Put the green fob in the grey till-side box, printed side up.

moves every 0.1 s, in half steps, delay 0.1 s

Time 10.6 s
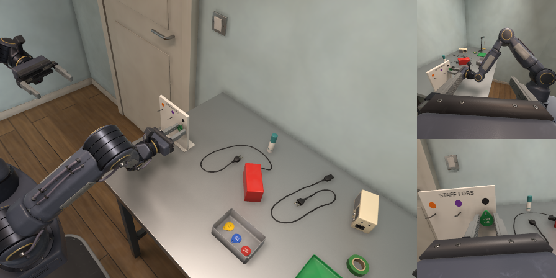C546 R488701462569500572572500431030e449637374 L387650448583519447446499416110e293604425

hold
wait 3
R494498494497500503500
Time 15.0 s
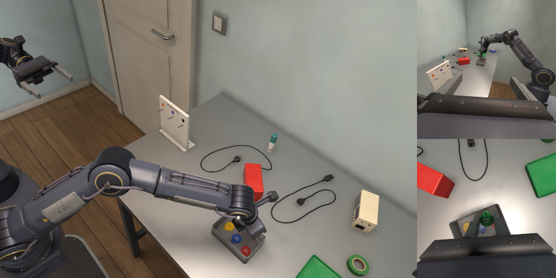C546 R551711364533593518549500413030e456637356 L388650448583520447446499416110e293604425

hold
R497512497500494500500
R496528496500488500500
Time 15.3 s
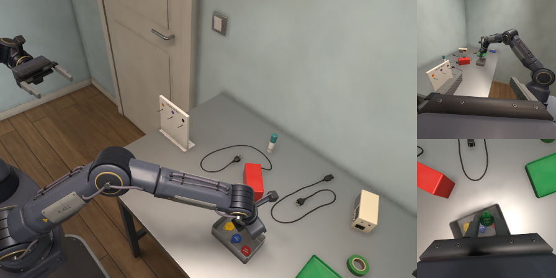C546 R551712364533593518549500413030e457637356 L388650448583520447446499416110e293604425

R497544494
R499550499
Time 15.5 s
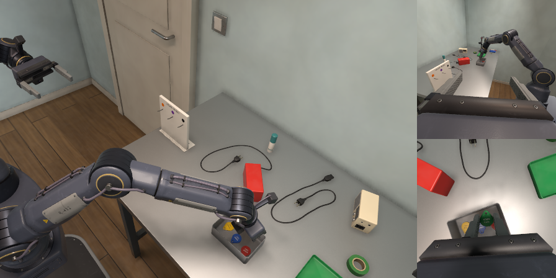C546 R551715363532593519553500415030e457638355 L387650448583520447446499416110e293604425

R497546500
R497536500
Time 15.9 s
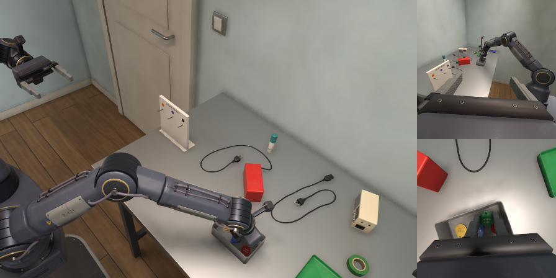C546 R551725363532593520553500415030e460642355 L388650448583520447446499416110e293604425

R499514499
R499510499
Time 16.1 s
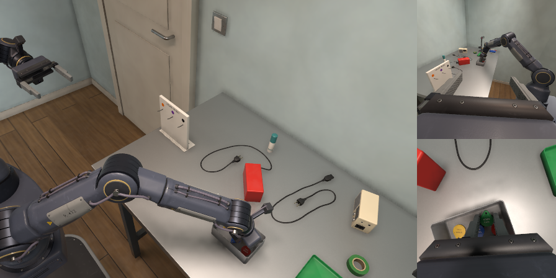C546 R551727363532593520553500415030e460643355 L388650448583520447446499416110e293604425

hold
hold
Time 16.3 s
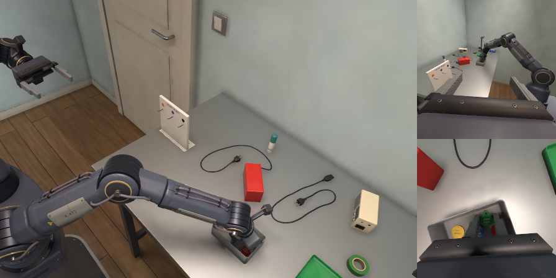C546 R551728363532593520553500415030e460643355 L388650448583520447446499416110e293604425

hold
R499498499500498500511
hold
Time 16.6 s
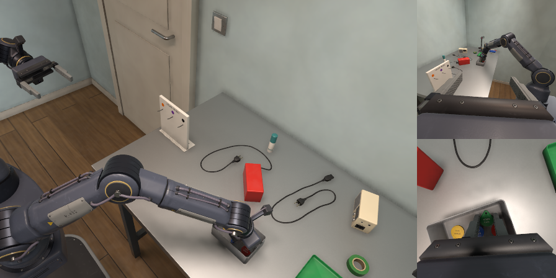C546 R551729363532593520553500415030e460643355 L388650448583520447446499416110e293604425

hold
hold
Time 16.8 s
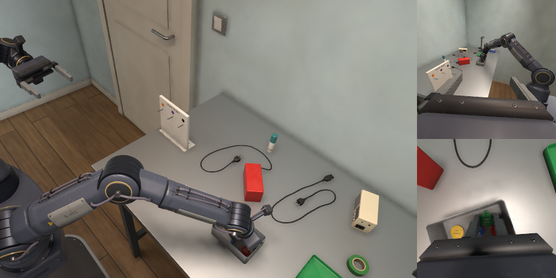C546 R551729363531593520554500416030e460644355 L388650448583520447446499416110e293604425

hold
hold
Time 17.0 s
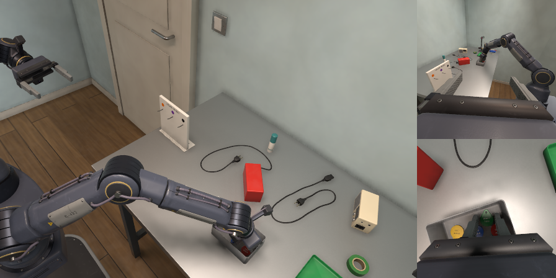C546 R551729363531593520554500416041e460644355 L388650448583520447446499416110e293604425

R497490500
R494474497
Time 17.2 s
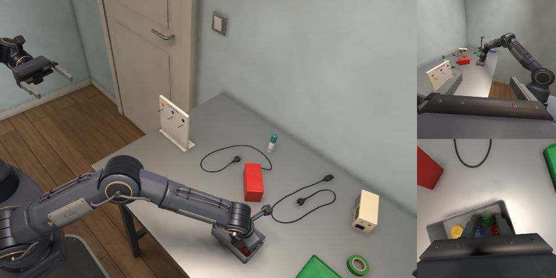C546 R551729363531593520554500416041e460643355 L388650448583520447446499416110e293604425

R491454494
R487434493
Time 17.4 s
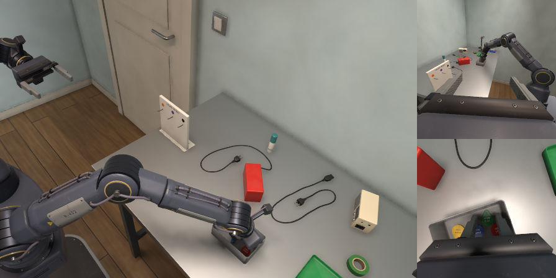C546 R551725363531593520554500416041e459641355 L388650448582520447446499416110e293604425

R483422492499502499504
R480416489493506493500
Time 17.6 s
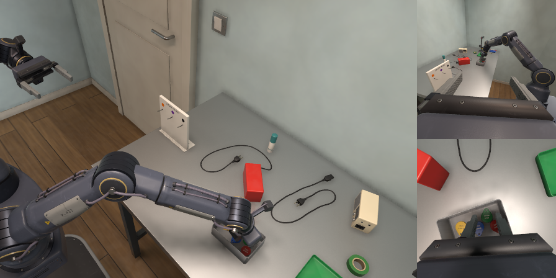C546 R550720362532593520554500416041e458638355 L388650448582520447446499416110e293604425

R474416486488506489514
R464422488487506490500
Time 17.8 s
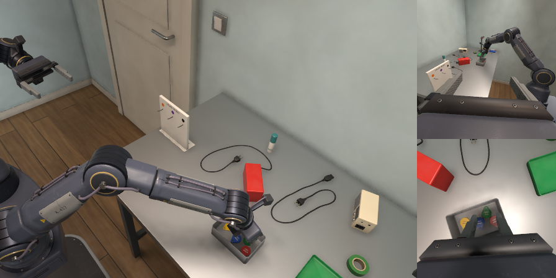C546 R547709361535592516552495415052e450629355 L388650448582520447446499416110e293604425

R463438489489506492504
R470454491493504493500
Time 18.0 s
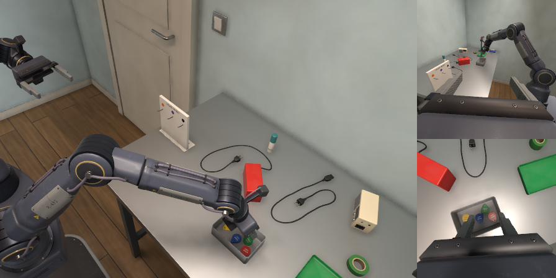C546 R543701360539591511550489414059e444623356 L387650448582520447446499416110e293604425

R479470493496502496500
hold
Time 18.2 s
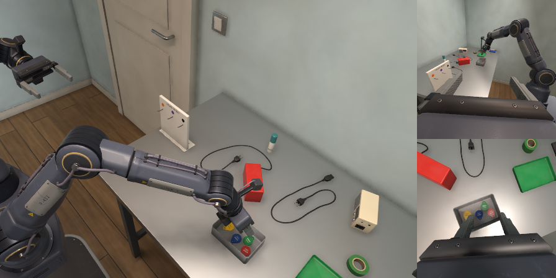C546 R541697359541591509548486413059e441620356 L387650448582520447446499416110e293604425

hold
hold
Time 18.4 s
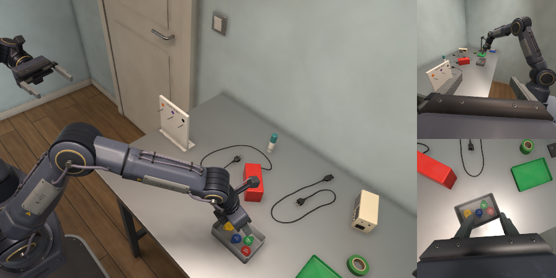C546 R540696359542591508548486414059e441620356 L387650448582520447446499416110e293604425

hold
hold
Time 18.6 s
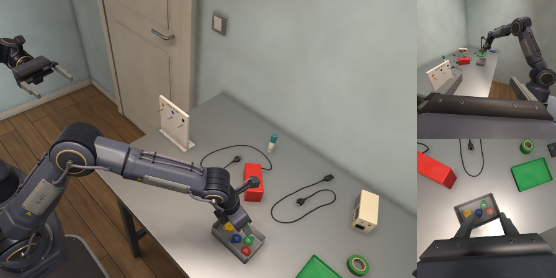C546 R540696359541591508548486414059e441620356 L388650448582520447446499416110e293604425

hold
hold
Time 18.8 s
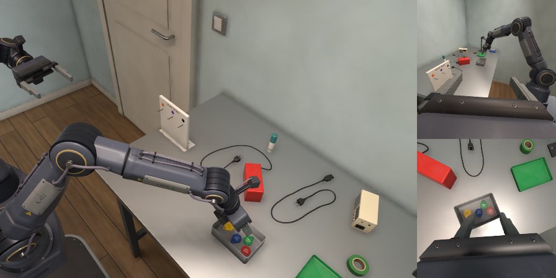C546 R540696359541591508548486414059e441620356 L388650448583520447446499416110e293604425

hold
hold
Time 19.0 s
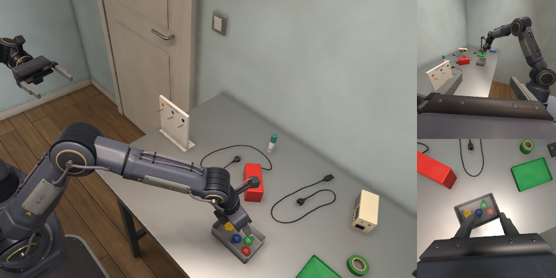C546 R540696359541591508548486414059e441620356 L388650448583520447446499416110e293604425

hold
hold
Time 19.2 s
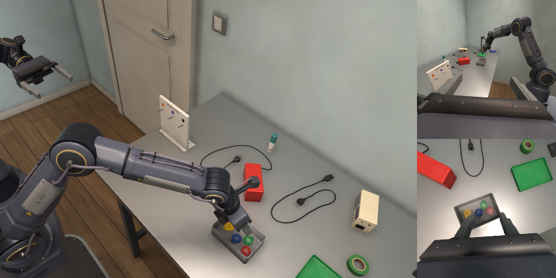C546 R540696359541591508548486414059e441620356 L387650448583520447446499416110e293604425

done
